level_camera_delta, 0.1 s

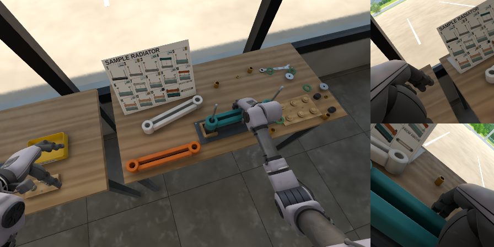R 268 784 428, 0 100 0, -31 0 95, 66, tips 15 6 124, 24 87 125, 5 87 126, -11 40 64, -27 38 57. L -382 538 123, 19 98 6, 30 0 -95, 96, tips 15 12 123, 26 -105 124, 5 -106 125, -16 -106 122, -40 -102 103. Base. Head -17 64. Camera 874, 0 90 44, 100 0 0

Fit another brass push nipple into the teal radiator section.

R500499500500500500499t500500500i500499500m500500500r500500500l500499502 L500500500 B500500500 E500500
